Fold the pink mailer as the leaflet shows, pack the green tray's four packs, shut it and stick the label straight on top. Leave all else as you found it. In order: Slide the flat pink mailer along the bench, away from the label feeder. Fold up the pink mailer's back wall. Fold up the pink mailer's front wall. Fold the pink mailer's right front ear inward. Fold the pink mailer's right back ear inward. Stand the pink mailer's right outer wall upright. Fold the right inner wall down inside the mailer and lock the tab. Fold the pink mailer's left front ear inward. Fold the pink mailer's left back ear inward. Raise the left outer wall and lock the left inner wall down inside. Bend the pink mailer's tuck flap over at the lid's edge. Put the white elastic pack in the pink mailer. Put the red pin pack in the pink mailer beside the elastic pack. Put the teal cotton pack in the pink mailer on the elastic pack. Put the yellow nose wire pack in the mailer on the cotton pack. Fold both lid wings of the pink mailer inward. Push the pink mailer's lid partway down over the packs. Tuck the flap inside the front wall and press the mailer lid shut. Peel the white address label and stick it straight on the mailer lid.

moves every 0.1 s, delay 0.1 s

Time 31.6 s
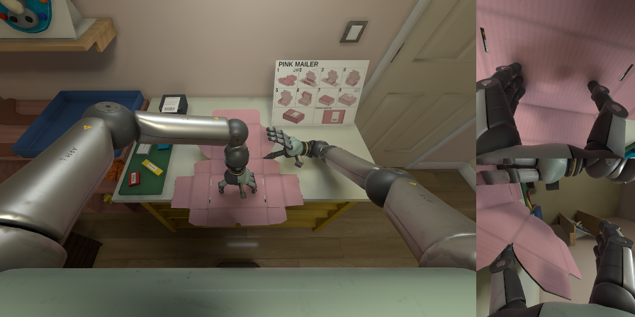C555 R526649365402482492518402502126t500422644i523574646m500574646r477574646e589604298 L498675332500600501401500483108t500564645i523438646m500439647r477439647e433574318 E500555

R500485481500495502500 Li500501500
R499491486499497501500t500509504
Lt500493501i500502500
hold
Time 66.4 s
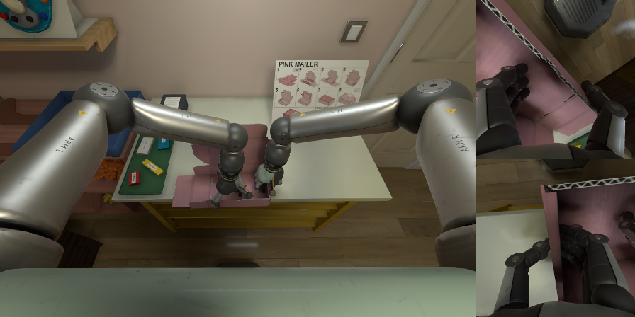C555 R527674334495600500400495496006t500488642i523512644m500512645r477512645e590560317 L488673321489599489433484428087t500552644i523449646m500448645r477448645e434564321 E500555

Ri500501500m500501500r500501500
R498501499500501501500t500500499i500501500m500501500r500501500 Lt500498500i500502501m500502501r500502501
Rt500498500i500503500m500503500r500503500
Rt500492501i500508501m500508501r500508501
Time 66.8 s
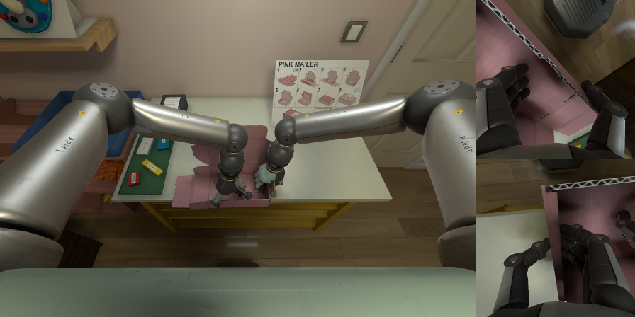C555 R527674333493600500400493496008t500487642i523513644m500513645r477513645e590560316 L488673321489599489433484428086t500552644i523450646m500448645r477448645e434564320 E500555

Rt500485502i500513502m500512501r500512501 L494511493
R499500500t500480502i500515502m500514501r500514501 L494502493e514496501
Ri500515501m500514500r500514500 L494492492495501504500e513484503
Rt500488501i500512501m500512501r500512501 L496485492501502498500t500500501m500502501e495482502
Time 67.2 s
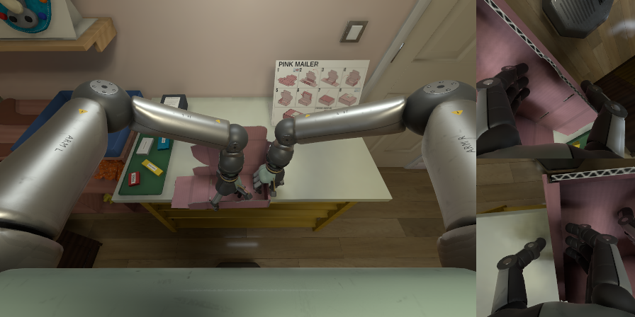C555 R526674333493600500400493496040t500470644i523529646m500528646r477528646e590560315 L487672318487598486433481429085t500551644i523451646m500449646r477449646e436561320 E500555

Rm500508500r500508500 L496481492508504491500t500499500m500502500
Ri500503500r500504500 L495482491513505486500r500501500
L495485490515505483500i500501500m500502500r500502500
R497499499500500498500 L494485490516505481500
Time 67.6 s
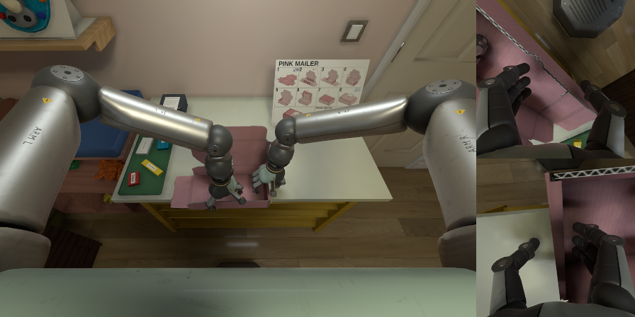C555 R527674333493600500400493497054t500464645i523535647m500535646r477536647e591560315 L486664315506600504427507432082t500550645i523451646m500451646r477451646e418555317 E500555

R496499499500500496500 L493487491516505481500t500495500i500504500m500504500r500504500
R495498499500500496500 L491489491515506481500t500498500i500503500
R496498499500500496500 L487492491513507480500t500497500e426515454
R496498499500500496500 L479497492510508480500t500490500i500506500m500506500r500506500e421518437
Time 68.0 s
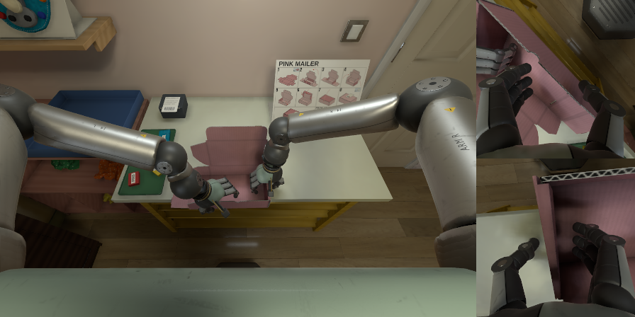C555 R525673332498600500400498496055t500463645i523535647m500536646r477536647e586559317 L483659312535590524428543445076t500548645i523454646m500454646r477454646e390560303 E500555

R496498498500500496500 L473502495508509481500t500499500i500503500m500503500r500503500e429521426
R496498499501500496500 L469505496507510481500t500498500i500504500m500504500r500505500
R497499499501500496500 L469506497507511481500t500497500i500504500m500504500r500504500
R499504499500500498500 L470507496506511481500t500496500i500502500m500502500r500502500
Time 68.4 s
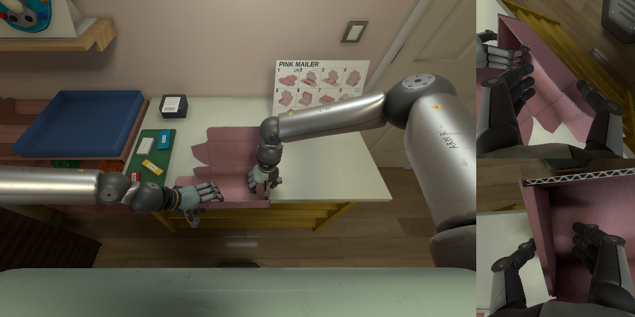C555 R524673333504600501400504497055t500463645i523535647m500536646r477536647e582559319 L473660310559576526436564458069t500544645i523458646m500458646r477458646e369565280 E500555

R501511499 L472507496505511483500t500487499i500506500m500506500r500506500e484506462
R501514500 L483503498503507490500t500498500i500503500m500503500r500502500
R502515499 L495501498t500496500i500503500m500503500r500503500
R504515499i500503501 Lt500502500i500499500m500500501r500500501
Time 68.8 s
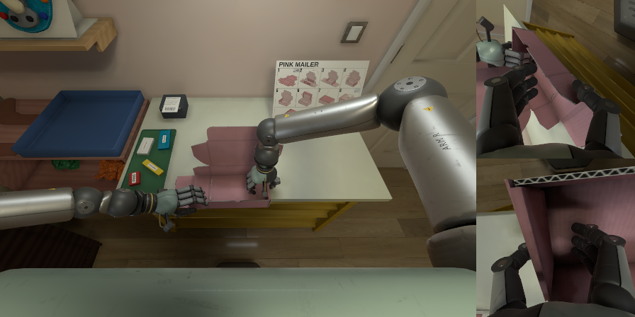C555 R523675334503600501400504496052t500463645i523533645m500533645r477533645e580560320 L464662310576561522445578470057t500537644i523463647m500462646r477462646e361567264 E500555

Ri500505502m500504502r500504502 L502501501500500500500i500499500
Ri500506503m500505503r500505502
Rr500506503
R504514499i500507503m500506503
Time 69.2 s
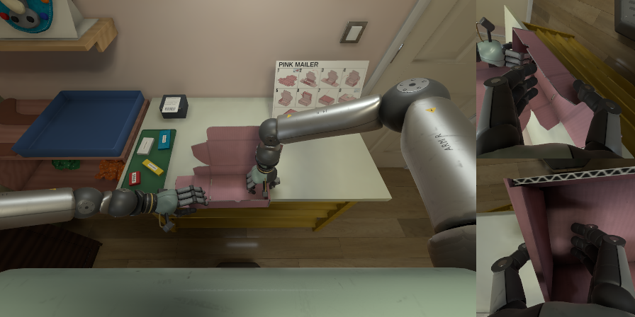C555 R523675334501600500400501496052t500463645i523533645m500533645r477533645e581561320 L464662310576561522445578470059t500539644i523462646m500462647r477462647e361567264 E500555

Ri500507503r500507503 Lr500500499
Ri500508503m500507503r500508502 L501500501
Ri500509503m500508503r500508502
Rr500509502 L501500501
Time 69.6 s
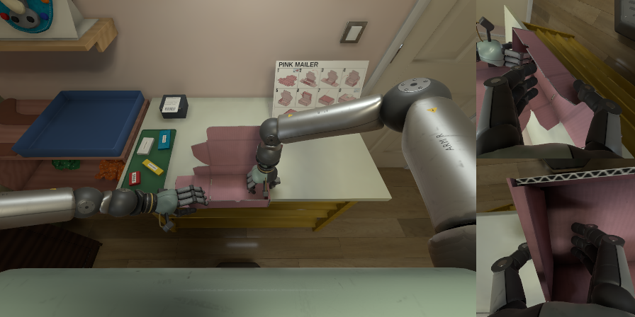C555 R523675334501600500400501496052t500463645i523533646m500534646r477533646e582561320 L464662310576561522445578470059t500539644i523462646m500462647r477463646e361567264 E500555

Ri500509503m500508503
Ri500510503r500509502
Rm500508503r500509502
Rm500509502r500510502 L499500508500502500500
Ri500510502 L495499522501506500500
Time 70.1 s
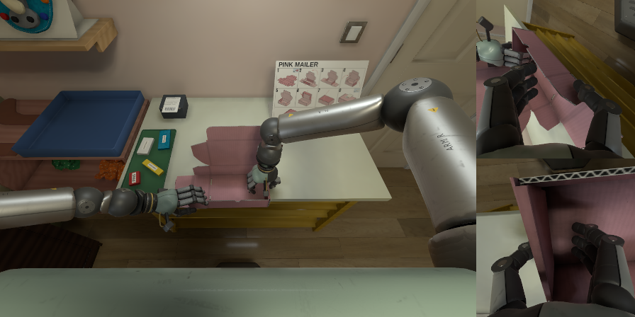C555 R523675334501600500400501496053t500463645i523534647m500535647r477534647e582561320 L464662311576561522445578470059t500539644i523462646m500462647r477462646e361567265 E500555

Ri500510502 L499498531502510499500
Ri500510502m500509502 L509498534503513499500
Ri500510502r500510501 L520499527504514499500
Ri500510502 L530499520504514498500t500500501e523503538
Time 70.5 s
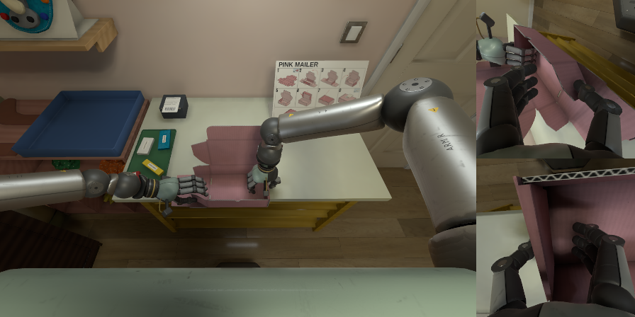C555 R523675334501600500400501496054t500463645i523535647m500535647r477535647e582561320 L465662323579560511443580482060t500540644i523462646m500462647r477462646e367568277 E500555

L533500507504514498500
Rr500510501 L533499496504513498500
L530500485503512498500
L525500477503512498500
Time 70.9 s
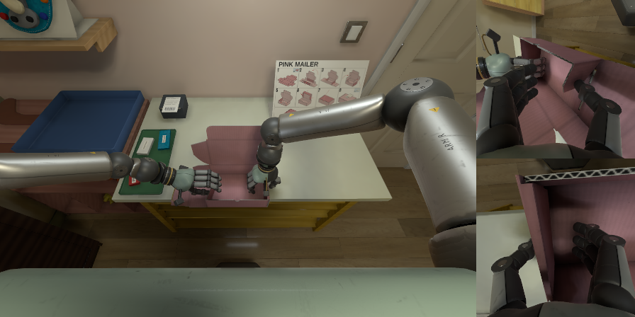C555 R523674334501600500400501496055t500463645i523536647m500536647r477536647e582560319 L479662324582557498443582499060t500540645i523462646m500462647r477462646e375570288 E500555

L517500478502509499500
Rm500508501 L509500487t500498500
L495499504499497500500
L481497521497490501500
